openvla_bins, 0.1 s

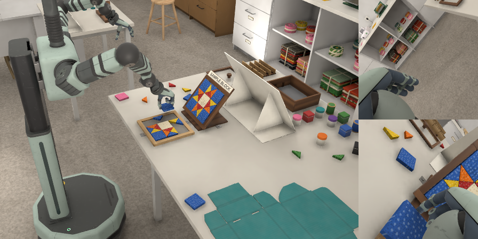R -62 -69 1867, -1 81 58, 88 -26 39, 35, tips 13 6 105, 13 71 105, 5 37 56, -8 35 50. L -317 -478 2211, -1 82 57, -86 28 -42, 81, tips 13 10 103, 18 -89 104, 3 -89 105, -11 -90 102. Base. Camera 1929, 0 -82 -57

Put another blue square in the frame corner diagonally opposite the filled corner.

132 135 126 128 129 129 63 128 128 128 128 128 128 128 128 128 128 128 128 128 128 128 128 128 128 255 128 128 128 128 128 128 128 128 128 128 128 128 128 128 128
